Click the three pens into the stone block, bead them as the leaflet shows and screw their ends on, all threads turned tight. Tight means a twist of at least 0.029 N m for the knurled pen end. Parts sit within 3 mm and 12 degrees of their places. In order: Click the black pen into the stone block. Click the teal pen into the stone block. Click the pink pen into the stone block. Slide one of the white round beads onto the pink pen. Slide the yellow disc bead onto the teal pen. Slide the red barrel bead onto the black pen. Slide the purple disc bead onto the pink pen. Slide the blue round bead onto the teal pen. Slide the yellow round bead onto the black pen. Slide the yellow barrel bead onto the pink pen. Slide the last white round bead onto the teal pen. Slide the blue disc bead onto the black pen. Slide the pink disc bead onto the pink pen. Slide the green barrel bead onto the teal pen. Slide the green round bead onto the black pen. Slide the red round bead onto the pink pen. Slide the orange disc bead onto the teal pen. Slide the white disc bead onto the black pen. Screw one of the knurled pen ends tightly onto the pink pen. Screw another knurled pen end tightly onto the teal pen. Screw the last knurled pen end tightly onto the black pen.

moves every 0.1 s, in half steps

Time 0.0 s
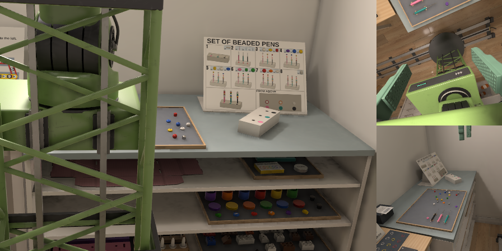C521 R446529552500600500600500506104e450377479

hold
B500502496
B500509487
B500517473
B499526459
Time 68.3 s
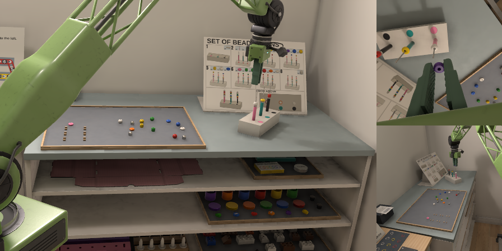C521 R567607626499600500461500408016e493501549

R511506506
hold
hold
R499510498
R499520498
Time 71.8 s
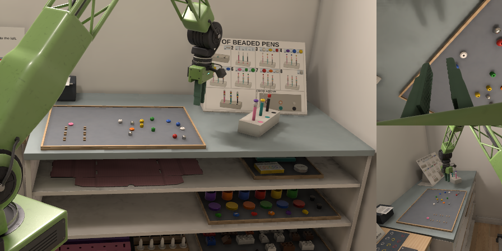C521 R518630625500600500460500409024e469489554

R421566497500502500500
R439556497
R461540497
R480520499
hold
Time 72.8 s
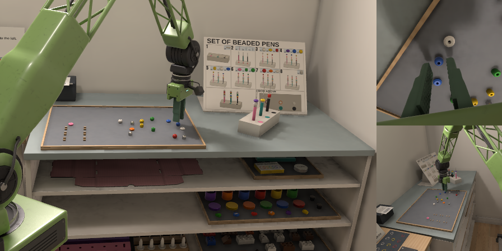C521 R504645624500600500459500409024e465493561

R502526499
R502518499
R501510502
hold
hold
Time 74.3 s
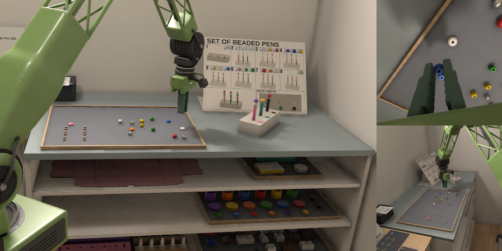C521 R508635625500600500459500409014e465489556

R582434519
R596448523
R599452523500498500500
R599456523
R599456523500498500500
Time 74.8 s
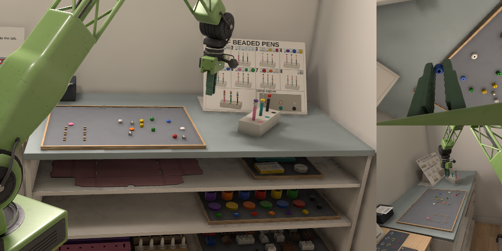C521 R532620631500600500461500408014e475492554

R600454522500498500500
R600456522
R602460523500498500500
R602466523
R603482525
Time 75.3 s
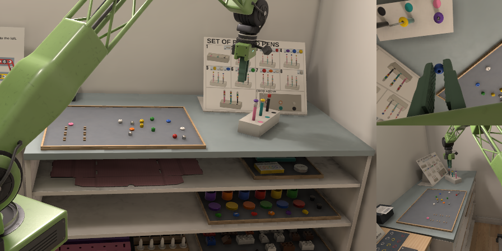C521 R559608637499600500462499407014e489503556

R599496523
R582510519
R557512514
R528508508
hold
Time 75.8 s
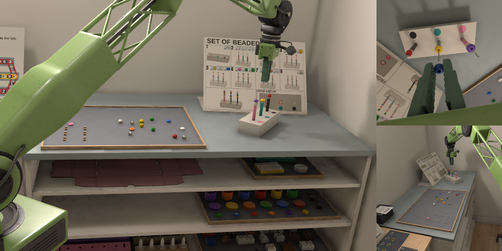C521 R577609641499600500462499407014e500517560

hold
hold
hold
R500500500
R501506502
R501514502
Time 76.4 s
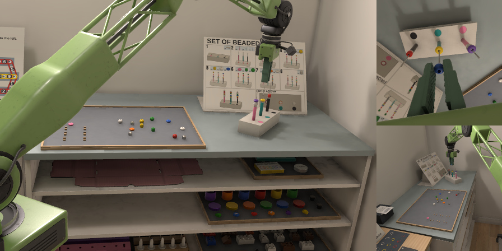C521 R577609641500600500462500407014e500517560

R500522500
R499522498
R500530500
R500546500
R500554500
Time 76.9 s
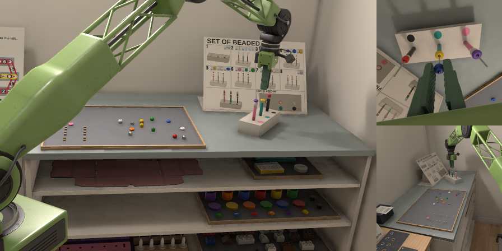C521 R577617641499600500462500407014e502519561

R500548500502500499500
R500532500
hold
hold
hold
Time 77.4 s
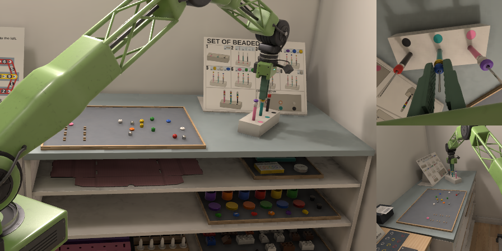C521 R577624641500600500462500408014e502521562

R500500500500500500509
hold
hold
hold
R500496500
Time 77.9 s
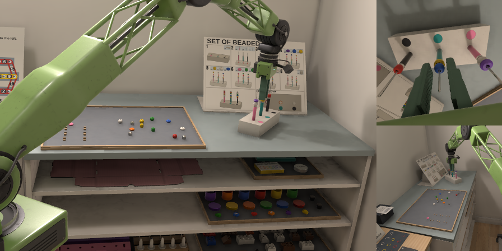C521 R577624641500600500462500408023e502521562

R500476500
R500450500
R496418498
R487406498
R451430492
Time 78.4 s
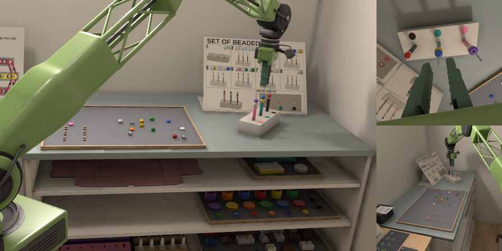C521 R576609641500600501462501408023e499515559

R413470488
R392502485500498500500
R392522485
R393534484498498501500
R392534485
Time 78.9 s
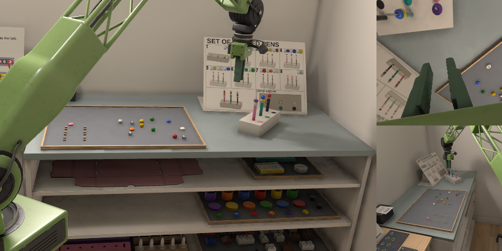C521 R550610637500600501463501407023e483498555

R393536484
R393538484500498500500
R395538485
R395536485498498501500
R395536485
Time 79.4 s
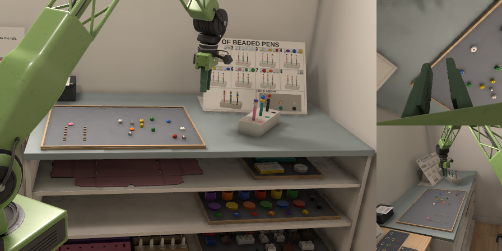C521 R522620633501600500465500406023e469489554

R395536482501498502500
R393538484501498502500
R395536485498498501500
R395538485498498501500
R396538484
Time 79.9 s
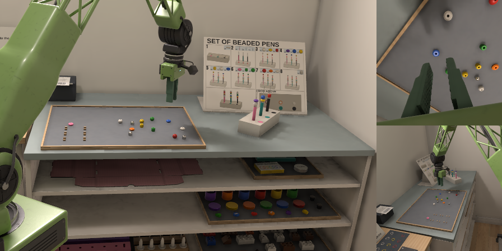C521 R493630629500600500466500406023e455485556

R400544485500498500500
R410552488
R433548489
R457538492
R479522497
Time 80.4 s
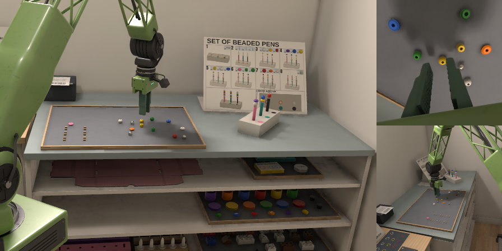C521 R473641625501600500467501406023e446485561

hold
hold
hold
R499514498
R499526498
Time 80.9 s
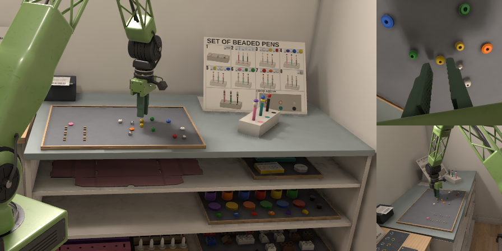C521 R472643625500600500467500406023e446486563

R499532498
R499526498
R500518500
R500510500
hold
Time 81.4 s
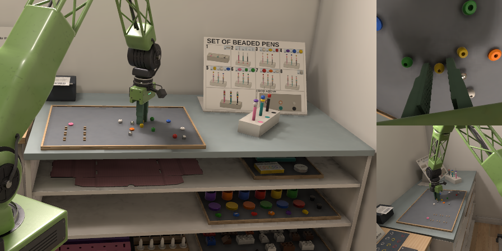C521 R472649625500600500467500406023e448490566

R500500500
R500500500500500500489
R500500500
hold
hold
R500498500
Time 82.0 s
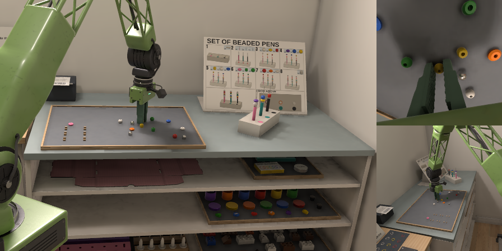C521 R472649625500600500467500406015e448490566

R500478500
R503454500
R517430504
R536420511
R561428516
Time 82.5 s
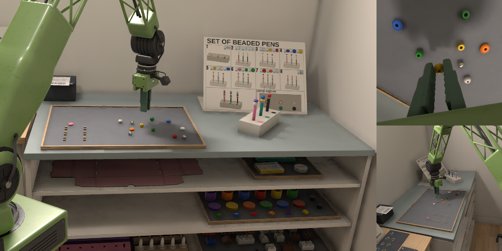C521 R476636626500600500467500406015e447483559

R582446522
R595464524498502501500
R599472526
R600474527
R599474526
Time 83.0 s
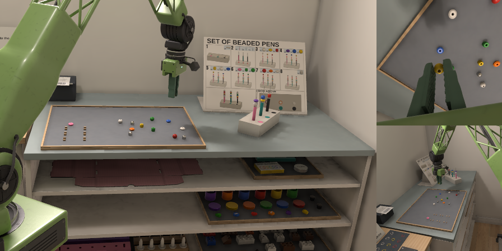C521 R500625632499600500466499406015e458486556

R599474526
R599472526502502499500
R599472526
R597474527
R599474526
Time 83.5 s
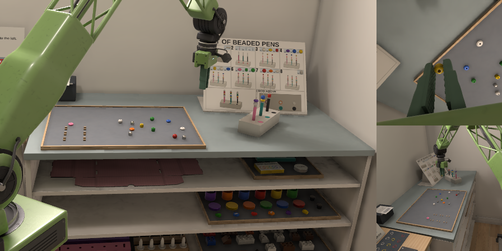C521 R526618639499600500465500406015e471494558

R599474526
R600472527500502500500
R600474527
R599474526
R599474526
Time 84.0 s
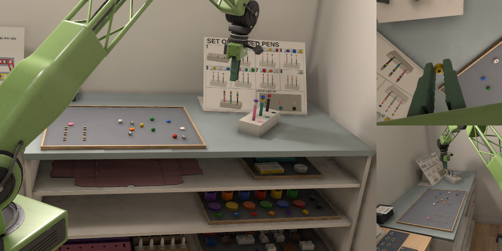C521 R553610646499600500465499406015e486506562

R600480527502502499500
R600488527
R597496527
R593506525
R574514521
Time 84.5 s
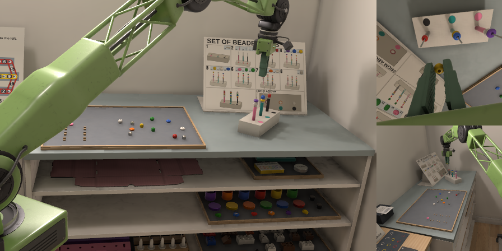C521 R578607653499600500464500407015e502528568

R551514514
R525508508
hold
hold
hold
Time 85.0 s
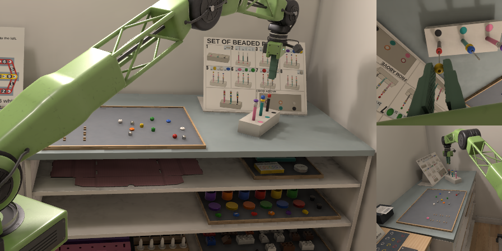C521 R585609655499600500464500407015e508537570

hold
hold
R500500503
hold
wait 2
R500508500
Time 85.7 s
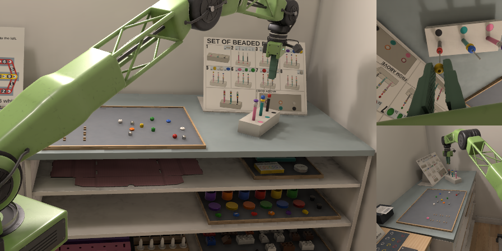C521 R585609655500600500464500407015e508537570

R499518498
R499522498499500498500
R500522500
R500534500
R500546500
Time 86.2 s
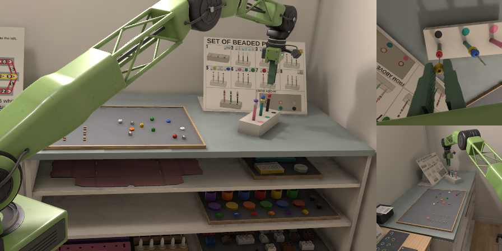C521 R585615655500600500464500407015e508538571

R500546500
R500538500
R500522500
R500508500
hold
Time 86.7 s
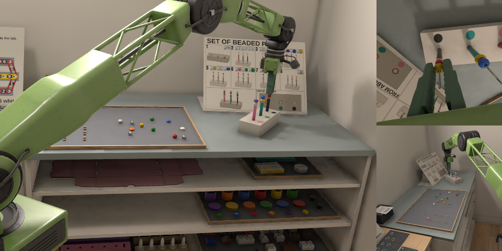C521 R585623655500600500464500407015e508540571

hold
R500500500500500500509
hold
hold
hold
R500486500
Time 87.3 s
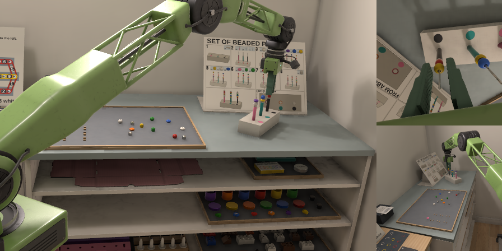C521 R585623655500600500464500407024e508540571

R500462500
R496434498
R490410495
R470416489
R438454480
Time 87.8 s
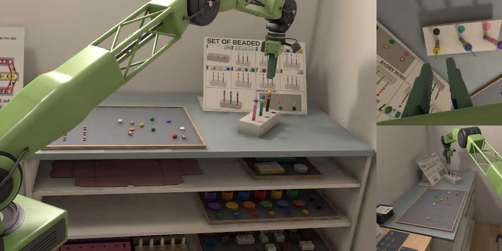C521 R583606654500600500464500407024e505532569

R411486471
R401498464
R398506461
R395516464
R395524464
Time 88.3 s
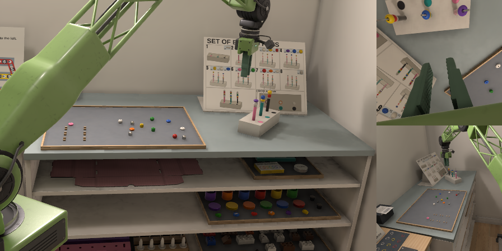C521 R560606646501600500464500407024e487506560

R398532464501502502500
R399536463
R399536463498502501500
R398536464498502501500
R399536466498502501500
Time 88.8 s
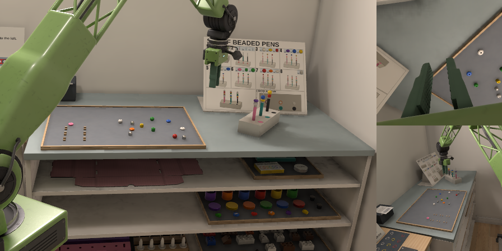C521 R530616635500600500462501407024e473492555

R401536464498502501500
R399536466500502500500
R399536466500502500500
R401536464
R401538464498502501500
